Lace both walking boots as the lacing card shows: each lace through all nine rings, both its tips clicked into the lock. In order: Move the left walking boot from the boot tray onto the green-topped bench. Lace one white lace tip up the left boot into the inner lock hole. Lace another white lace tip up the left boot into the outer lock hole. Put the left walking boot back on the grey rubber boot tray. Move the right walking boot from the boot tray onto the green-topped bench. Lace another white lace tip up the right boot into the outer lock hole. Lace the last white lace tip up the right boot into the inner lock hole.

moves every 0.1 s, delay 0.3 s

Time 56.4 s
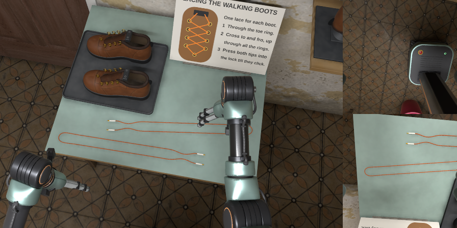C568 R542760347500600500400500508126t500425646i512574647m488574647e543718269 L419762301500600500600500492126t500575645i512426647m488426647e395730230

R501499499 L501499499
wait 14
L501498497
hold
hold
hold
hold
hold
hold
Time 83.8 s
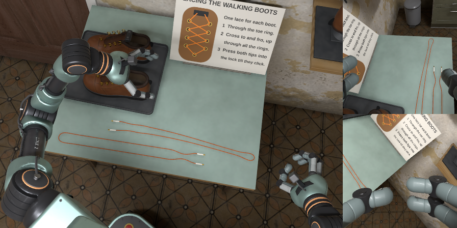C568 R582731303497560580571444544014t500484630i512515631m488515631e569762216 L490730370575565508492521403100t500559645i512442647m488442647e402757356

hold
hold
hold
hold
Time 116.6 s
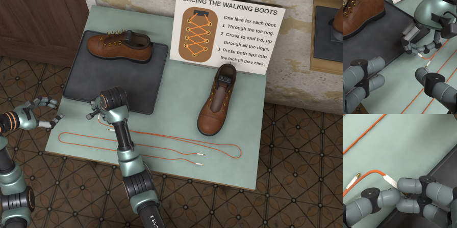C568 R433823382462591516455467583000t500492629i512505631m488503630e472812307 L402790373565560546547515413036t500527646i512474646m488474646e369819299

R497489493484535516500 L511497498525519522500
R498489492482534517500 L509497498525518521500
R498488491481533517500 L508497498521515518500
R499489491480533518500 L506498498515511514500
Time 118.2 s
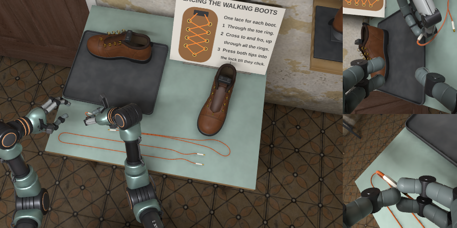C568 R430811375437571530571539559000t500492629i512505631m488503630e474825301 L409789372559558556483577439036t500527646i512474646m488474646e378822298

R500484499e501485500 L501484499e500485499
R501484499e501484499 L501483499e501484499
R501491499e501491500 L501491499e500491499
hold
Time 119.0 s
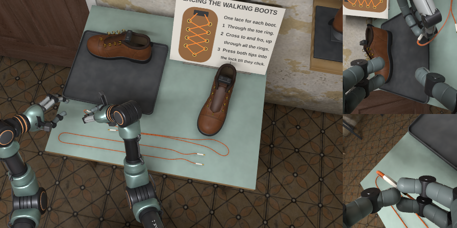C568 R430806375437571530571538559000t500492629i512505631m488503630e474819301 L409783372559558556483577439036t500527646i512474646m488474646e378817298

hold
B500497495
B500491483
B500483467
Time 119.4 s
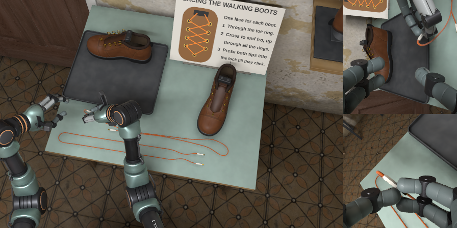C568 R430805375437571530571538559000t500492629i512505630m488503630e474819301 L409783372559558556483577439036t500527646i512474646m488474646e378817298

B499475451
B499468439
B499464432
L500498498 B498461427
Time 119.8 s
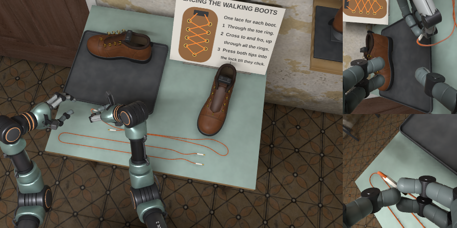C568 R439805375438572533574538556000t500492629i512505630m488503630e481819299 L419783374562557554480577440036t500527646i512474646m488474646e385817301

B498462426
B498464430
B499469440
B499474450
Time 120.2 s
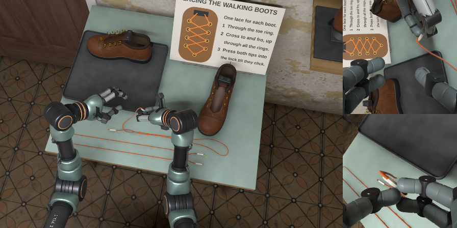C568 R491806372447572545584538538000t500492629i512505630m488503630e518819287 L471783375572558539468577445036t500527646i512474646m488474646e426816312

B499483465
B499491480
hold
hold
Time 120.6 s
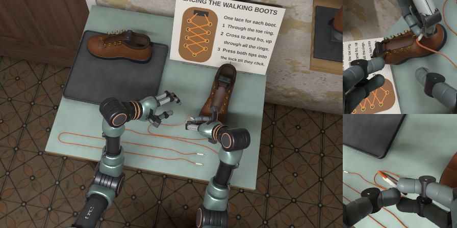C568 R526805363454571553589539526000t500492629i512505630m488503630e536819278 L507783369577558528459577451036t500527646i512474646m488474646e447816314

hold
hold
hold
hold
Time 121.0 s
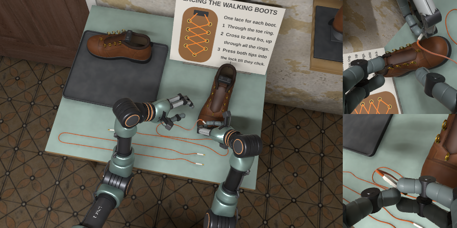C568 R533805360456571554590538522000t500492629i512505630m488503630e540819274 L513783367578558525458577452036t500527646i512474646m488474646e453816313

hold
hold
hold
L503502498500500501500
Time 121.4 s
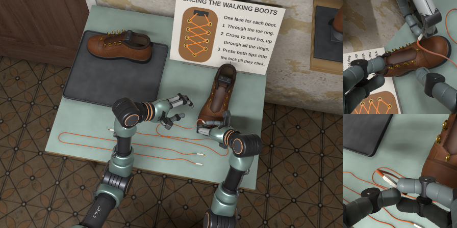C568 R533805360456571554590538522000t500492629i512505630m488503630e540819274 L513783367578558525458577452036t500527646i512474646m488474646e453816313

R499499500499500500500 L507506498
L513512497499500502500
R499498500 L516516498499499504500
L518518497498499505500
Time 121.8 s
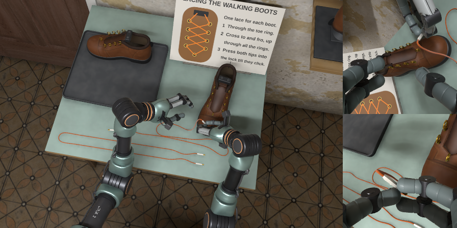C568 R533805360456572554590538522000t500492629i512505630m488503630e540818275 L514784367577558525457577452036t500527646i512474646m488474646e454817313

L517516497498499504500
L515514498498500504500
L512512499499500504500
L511510499499500505500
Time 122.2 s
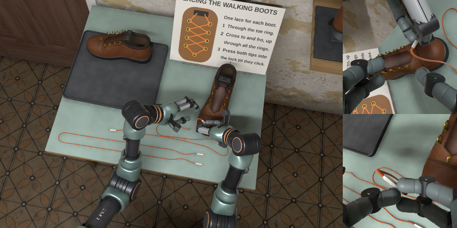C568 R532805361456572553590539522000t500492629i512505630m488503630e540818275 L520790366574562525454574451036t500527646i512474646m488474646e460818309

L510509499499500504500
L507506499499500503500
L505504499
L502501499500499501500
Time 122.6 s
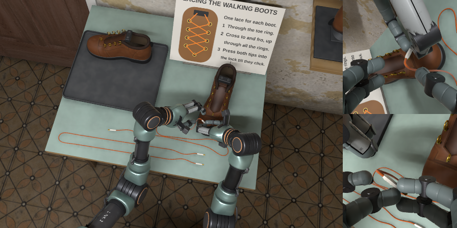C568 R532805361456572554590539522000t500492629i512505630m488503630e540818275 L526796366570568523449570449036t500527646i512474646m488474646e467818305

hold
hold
hold
L499499499499499500500t500491500i500508500m500508500
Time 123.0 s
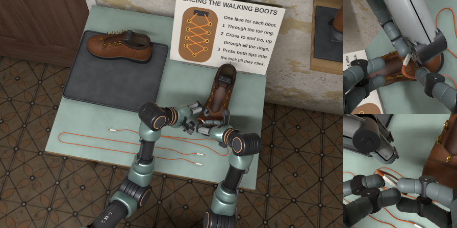C568 R532805361456572554590539522000t500492629i512505630m488503630e540818275 L527798366568569523448568448036t500527646i512474646m488474646e468817304

L499499498498498499500t500498500i500501500m500501500
L499499498498496498500t500495498i500504499m500504499
L499500498498495498500t500494500i500505500m500505500
Lt500495500i500504500m500504500
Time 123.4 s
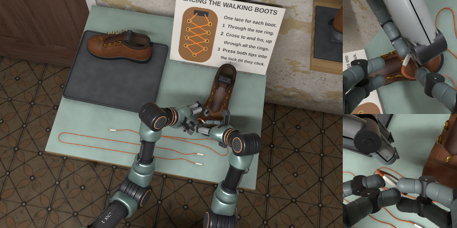C568 R532805361456572554590539522000t500492629i512505630m488503630e540818275 L527798365568570523448568448033t500525646i512476646m488476647e468817304

L500499498499498500500i500504501m500504501
Lt500495500i500504500m500504500
Li500505500m500505500
Lt500495500i500505500m500505500
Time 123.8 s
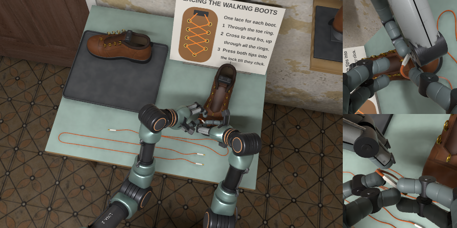C568 R532805361456572554590539522000t500492629i512505630m488503630e540818275 L527798365568569525453567443020t500518645i512481646m488481646e469818303

Lt500495500i500505500m500505500
Lt500495500i500505500m500505500
Lt500495500i500505500m500505500
Lt500495500i500505500m500505500
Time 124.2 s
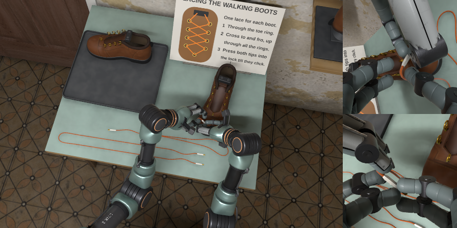C568 R532805361456572554590539522000t500492629i512505630m488503630e540818275 L527798365568569525453567442010t500513645i512486647m488486647e469818303

Rt500501500 Lt500495500i500505500m500505500
Ri500499499 Lt500495500i500505500m500505500
Rt500499500i500501500m500501500 Lt500494500i500506500m500506500
Rt500498500i500502500m500502500 Li500507499m500507499
